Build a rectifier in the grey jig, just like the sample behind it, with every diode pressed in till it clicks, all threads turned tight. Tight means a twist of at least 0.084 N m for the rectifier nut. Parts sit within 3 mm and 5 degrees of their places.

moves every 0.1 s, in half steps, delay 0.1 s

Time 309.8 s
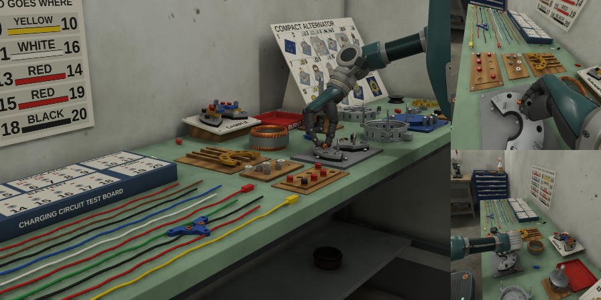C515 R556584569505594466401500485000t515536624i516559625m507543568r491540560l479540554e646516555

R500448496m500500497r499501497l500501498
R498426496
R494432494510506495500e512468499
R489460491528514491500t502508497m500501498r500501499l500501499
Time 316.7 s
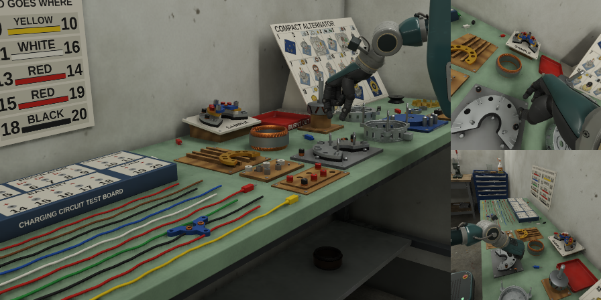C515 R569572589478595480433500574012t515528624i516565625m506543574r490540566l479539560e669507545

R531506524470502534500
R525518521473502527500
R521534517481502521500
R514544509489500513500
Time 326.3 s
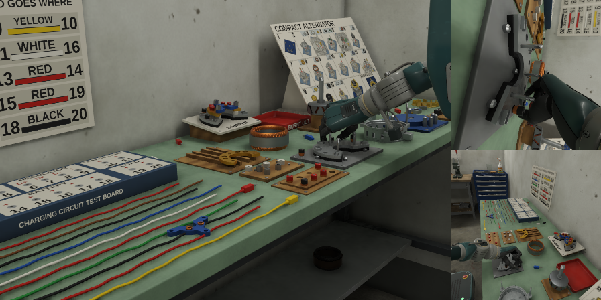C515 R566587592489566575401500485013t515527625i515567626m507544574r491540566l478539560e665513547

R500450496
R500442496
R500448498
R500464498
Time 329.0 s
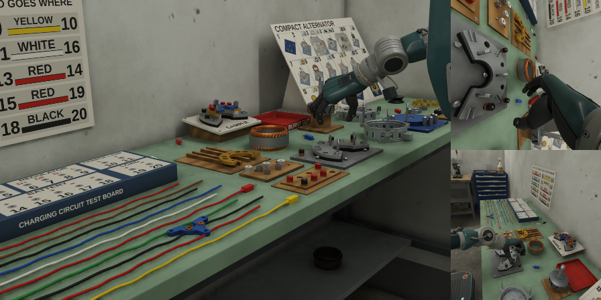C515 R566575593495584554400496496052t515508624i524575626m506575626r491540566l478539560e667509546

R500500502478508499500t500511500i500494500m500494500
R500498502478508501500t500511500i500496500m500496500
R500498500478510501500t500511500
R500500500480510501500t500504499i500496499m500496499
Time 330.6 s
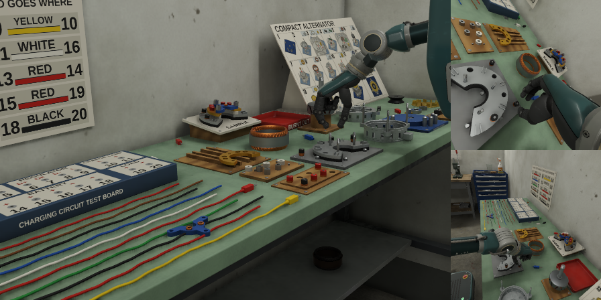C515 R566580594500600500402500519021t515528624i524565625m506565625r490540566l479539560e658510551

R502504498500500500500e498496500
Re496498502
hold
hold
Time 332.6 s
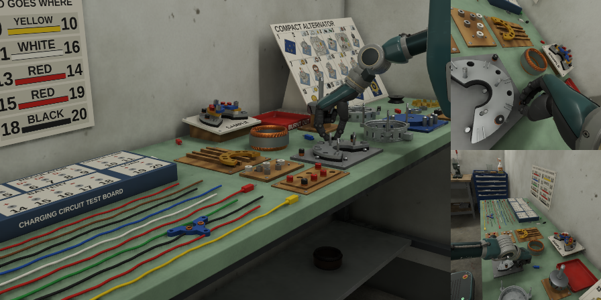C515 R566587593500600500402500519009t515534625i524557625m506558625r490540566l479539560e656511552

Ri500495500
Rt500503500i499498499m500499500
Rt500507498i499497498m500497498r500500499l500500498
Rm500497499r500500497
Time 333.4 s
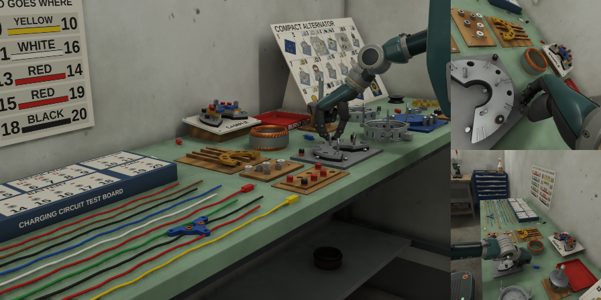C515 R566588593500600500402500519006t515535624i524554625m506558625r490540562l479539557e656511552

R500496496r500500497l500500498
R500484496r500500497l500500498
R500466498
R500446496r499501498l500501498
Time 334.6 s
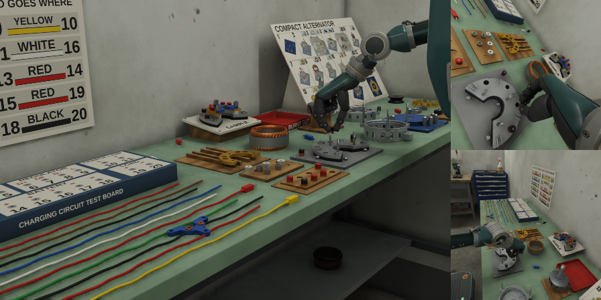C515 R563580583500600500402500520005t515536624i523554625m506558625r490543556l478542551e660509550

hold
hold
hold
R498502498
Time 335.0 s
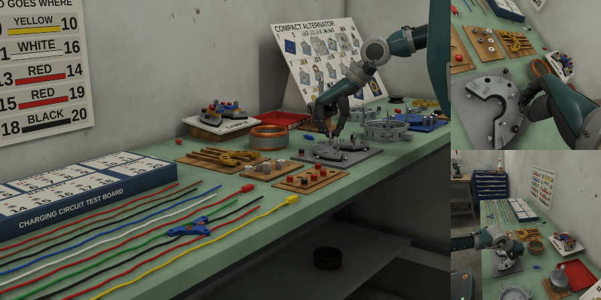C515 R564582582500600500402500520005t515535624i523554625m506558625r490543556l478542551e660509550

R498506500
R498508498
R500506498
hold
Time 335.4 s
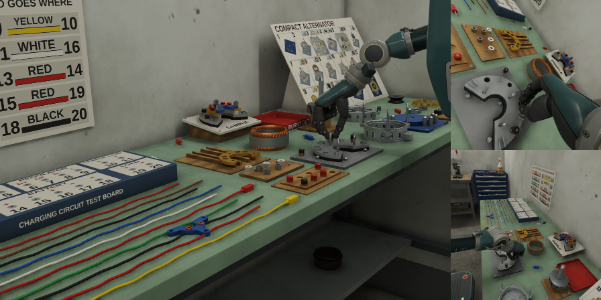C515 R563584583500600500402500520005t515535624i523554625m506558625r490543556l478542551e659510550

hold
R500498494
hold
R500500494i500498500
R500500494
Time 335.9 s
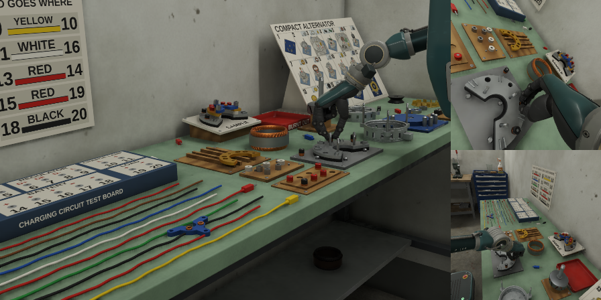C515 R563584582500600500402500520005t515535624i523554625m506558625r490543556l478542551e659510550

hold
Rt500504499i500498499m500497499
Rt500501500i500500499m500499500
Rt500499500i500501500m500501500
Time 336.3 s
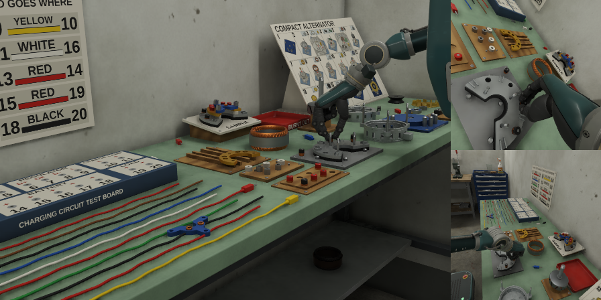C515 R563584582500600500402500520005t515536624i524554625m505558625r490543556l478542551e659510550

Rt500499500i500502500m500501500
Rt500498500i500503501m500502500
Rt500497500i500503500m500503500
Rt500496500i500504500m500504500
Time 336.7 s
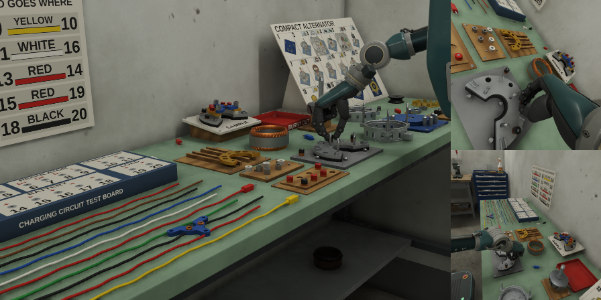C515 R563584582500600500402500520010t515534624i524556626m505560625r490543556l478542551e659510550

Ri500506500r500499502l500499501
Ri500507500r500498504l501498505
Rm501501500r500499503l500499503
Ri500502500r500499506l501498503
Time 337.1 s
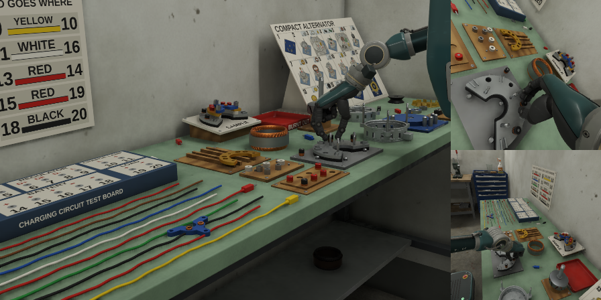C515 R563584582500600500402500520017t515530624i524562625m506563625r490542558l478541553e659510550

Rl501498503
Rr500499505
Rr500500502l500500502
Rr500500502l500500501
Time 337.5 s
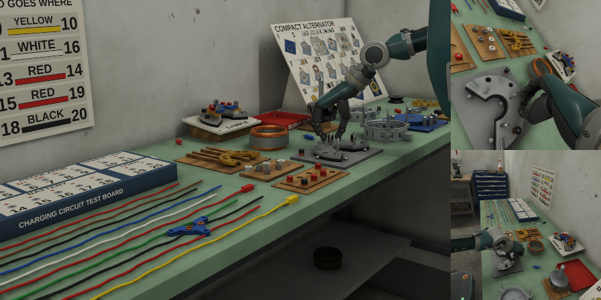C515 R563584582500600500402500520019t515530624i524564625m506564625r490540565l479538558e659510550

R500496496l500500501
R500480496l500500501
R498462494500502500500t500498500i500501500m500502500l500501501
R485448483500506500500
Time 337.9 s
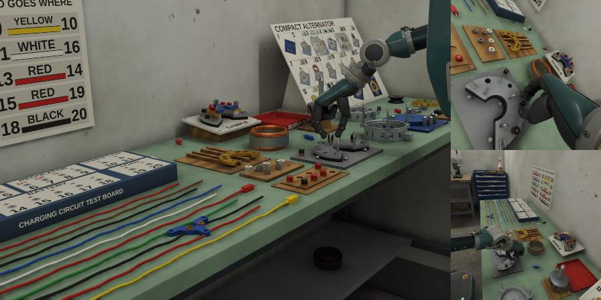C515 R563580582500600500402500521020t515530624i524564625m506564625r490540566l478538559e660509550

R466446470500512500500e490486507
R443464451500520500500e471488514
R427488438502528500500e451496521
R429518438502528500500
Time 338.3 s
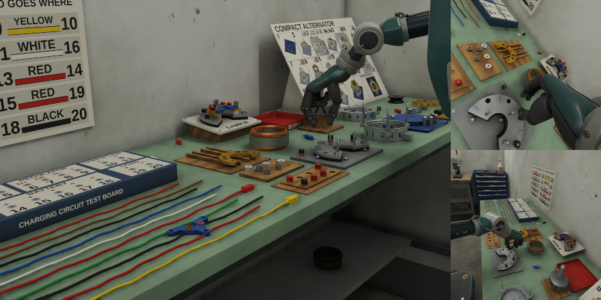C515 R554573575500600500405500531022t514528624i524565625m506566625r490540566l478539559e658507551

R443536449500522500500
R468542468498514500500
R489536485
R500522494
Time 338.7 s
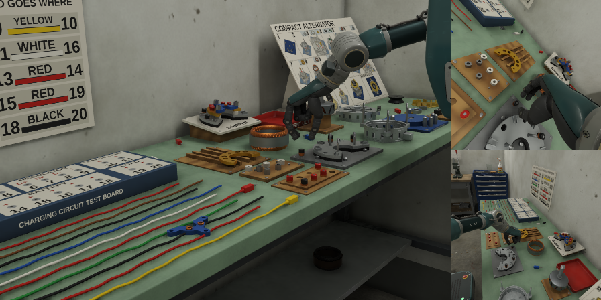C515 R544581566500600500410501544022t514528624i524565625m506566625r490540566l478539559e646510555

hold
hold
hold
R496510496
R492520496
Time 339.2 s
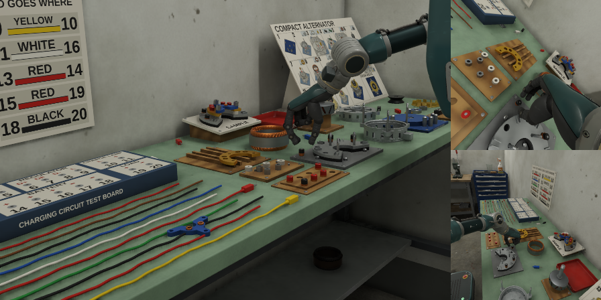C515 R544582566500600500410500544022t514528624i524565625m506566625r490540566l478539559e646511555

R492526496
R496522496
R502514496
R502502498
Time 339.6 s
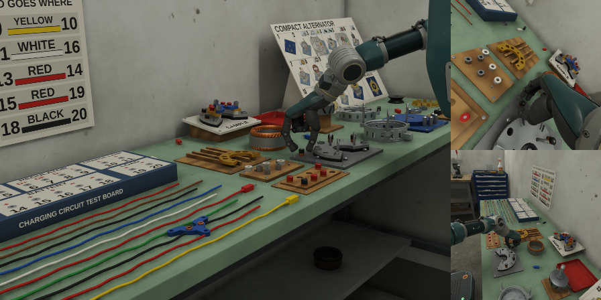C515 R543587566500600499410501544022t514528624i524565625m506566625r490540566l478539559e644513556

hold
Rt501502500i500497500m500498500
Rt501504500i500495500m500496500
Ri500495500m500496500
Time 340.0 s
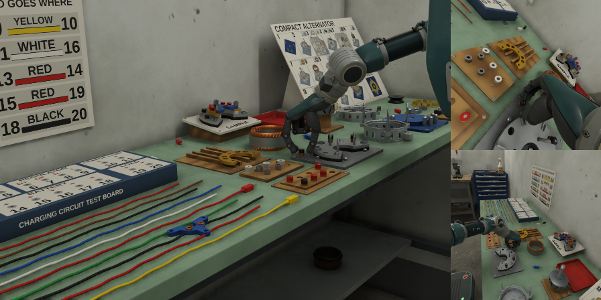C515 R543587566500600500410500544022t515528624i524565625m506565625r490540566l478539559e644513556

Rt500503501i500495500m500496501
Rt500503501i500495500m500496501
Rt500503500i500495500m500495500
Rt500505500i500494500m500494500
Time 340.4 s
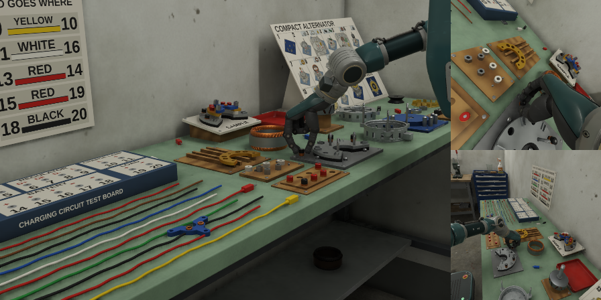C515 R543587566500600500410500544012t515532625i524558626m506560626r490540566l478539559e644513556

Rt500506500i500494500m500494500
Rt500503499i499499499m500498499
Rt500508497i499498498m499497497r500500499l501500499
Rt501512495i498497497m499495496r500500497l501500497
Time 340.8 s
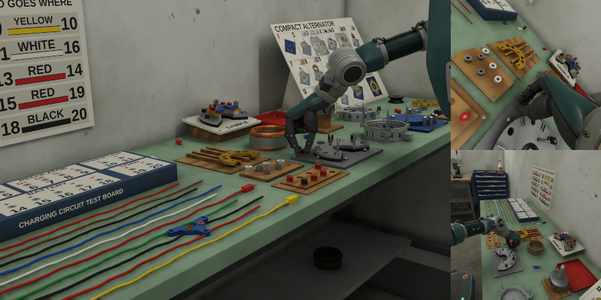C515 R543587566500600500410500544007t515534625i524554626m507557626r490540566l478539559e644513556

Rt501512496i499495498
Ri499494498m500494497r500500497l501500497
Rr500500497l501500498
Ri498494498l500500498
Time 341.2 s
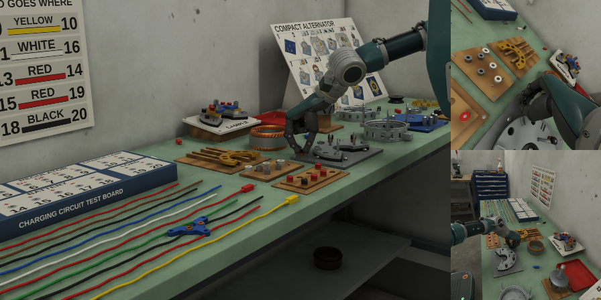C515 R543587566500600500410500544005t516536624i524554625m506557625r490540563l479539556e644513556

Rr500500497l500500498
hold
Rr500501497l500501498
Rt500507498i499496499m500495498l500501498
R500500498
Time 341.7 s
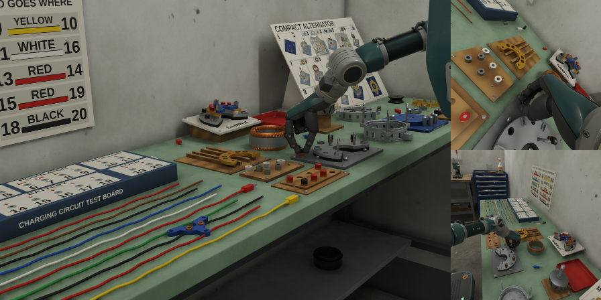C515 R543587566500600500410500544005t515536624i524554625m506557625r491540559l479540553e644513556

Rr499501499l500501499
hold
hold
R500484498r500501499l500501500
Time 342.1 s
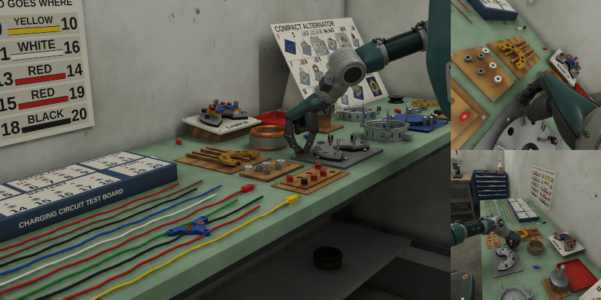C515 R543587566500600500410500544005t515535624i524554626m506557625r490542557l478541552e644513556

R502466498
R502444498
R508434500500498500500e518472497
R531442514502486500500
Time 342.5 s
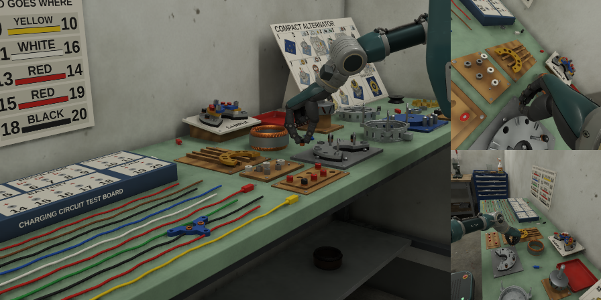C515 R544577566500600500410500544005t515535624i524554626m506557625r490542557l478542551e646509555

R555466527500476500500
R553506525500478500500
R533538516500486500500
R512548505t500509498r500501499
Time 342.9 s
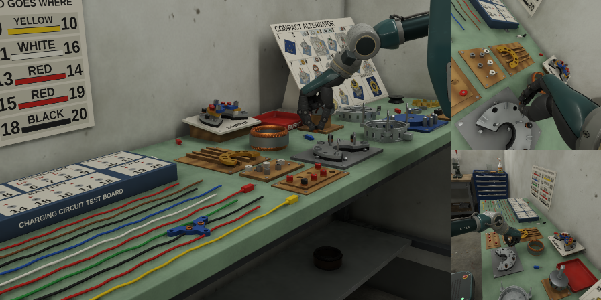C515 R553577572500600500405500531005t515535624i524554626m506557625r490542557l478542551e655508552

R500534498500498500500l500500499
R500516496
R502506496
hold
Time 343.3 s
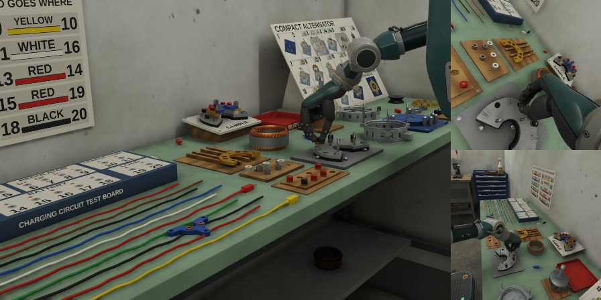C515 R553582572500600500404500530005t515536625i524554626m506557626r490543556l478542551e654509552

hold
R500502498
R500504500
R500506500
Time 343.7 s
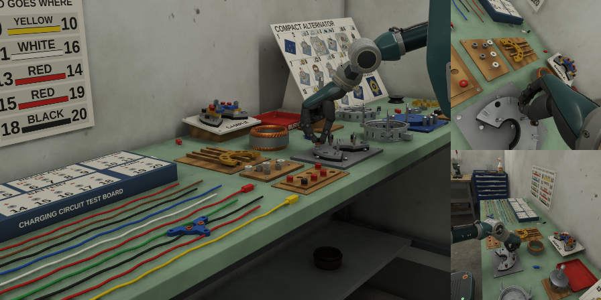C515 R554583572500600500405500530005t515536625i524554626m506557626r490543556l478542551e654509552

R500506498
R500504496
hold
R500500494
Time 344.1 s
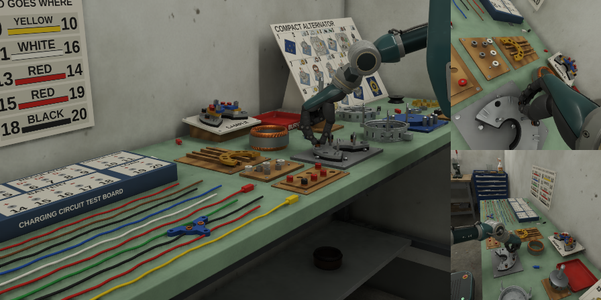C515 R553584572500600500405500530005t515536625i524554626m506557626r490543556l478542551e654510553

hold
R500500494
R500500494
hold
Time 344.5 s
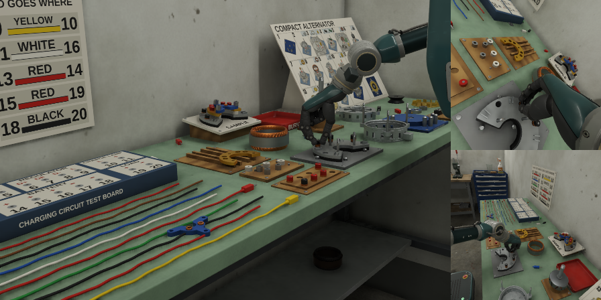C515 R553584572500600500405500530005t515536625i524554626m506557626r490543556l478542551e654510553

Rt501507498i499497499m500496498
Rt500502499i500499499m500498499
Rt500499500i500501500m500501500
Rt500499500i500501500m500501500
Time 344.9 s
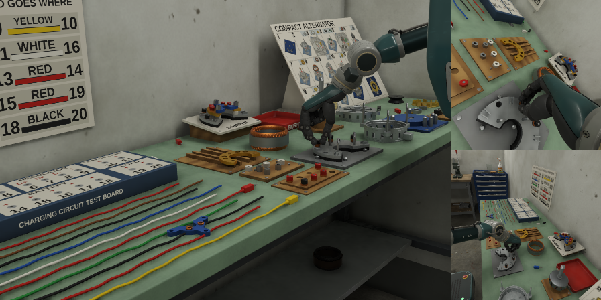C515 R553584572500600500405500530007t515535625i524555625m506558625r490543556l478542551e654510553

R500500496t500498500i500502500m500502500
Rt500498500i500503500m500503500
Rt500494500i500508500m500506500r500499501l500499501
Rt500495500i500508500r500499502
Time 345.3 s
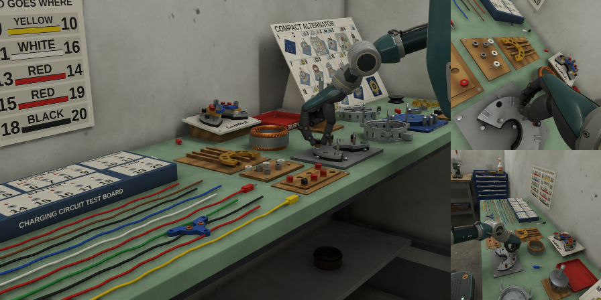C515 R553584572500600500405500530013t515532625i524559625m506561625r490543556l478542551e654510553

Rt500497500m500503500r500498506l501498505
Ri500502500r500499504l501499504
Rt500501500r500499507l501499506
hold
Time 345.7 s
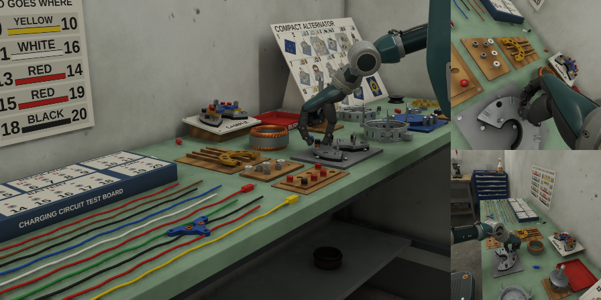C515 R553584572500600500405500530021t515529625i524564625m506564625r490541562l478540556e654510553

Rr500499504l500499504
Rl500500502
hold
R500496496
R500480496
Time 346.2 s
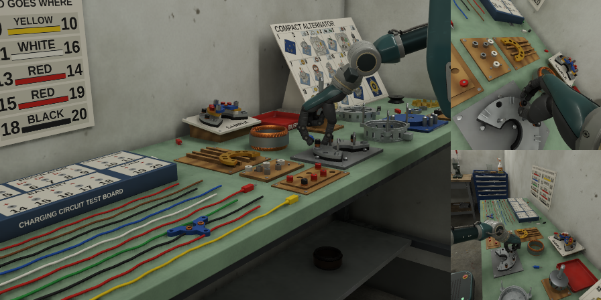C515 R553584571500600500405500530020t515529625i524564625m506564625r490540566l478539560e654510553

R500460494t500499500i500501500m500501500
R495448474500506500500
R487448451500512500500
R480466421500518500500
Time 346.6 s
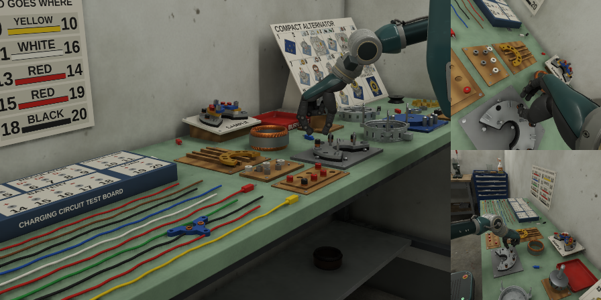C515 R552575567500600500406500534022t515529625i524565625m506565625r490540566l478539560e655508552

R475486401500524500500e472500509
R472498389500526500500e457500516
R470500387500526500500
R472500389500526500500
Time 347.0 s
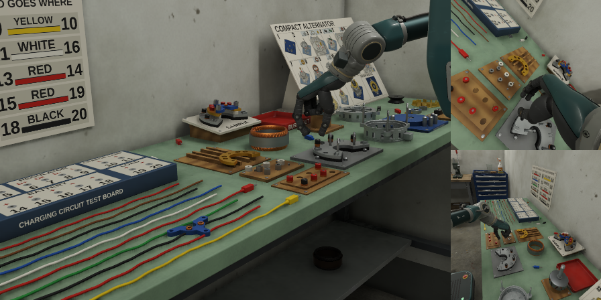C515 R546573545500600500413500550022t515528625i524565625m506565626r490540566l478539560e646509555

R472498389500526500500
R472500389500528498500
R472504391500526498500
R477522407500522500500e384530494
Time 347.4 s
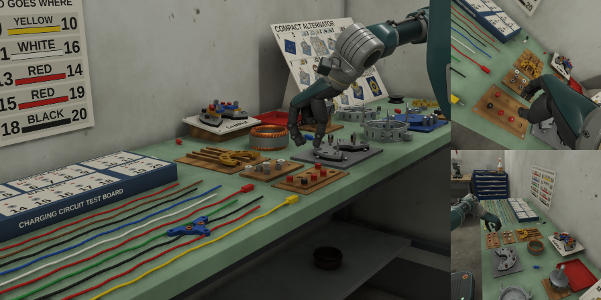C515 R540573522500600500425500566022t515528625i524565625m506565626r490540566l478539560e623514558

R484542427500518500500
R492548456500512500500
R497540480
R502522494
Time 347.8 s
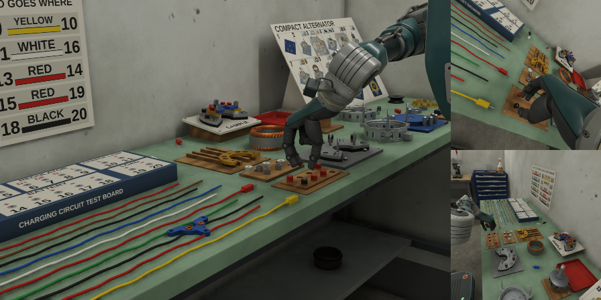C515 R538581512500600500431500572022t515528625i524565625m506565626r490540566l478539560e609520556

hold
R500500498
hold
R498502498
R498510498
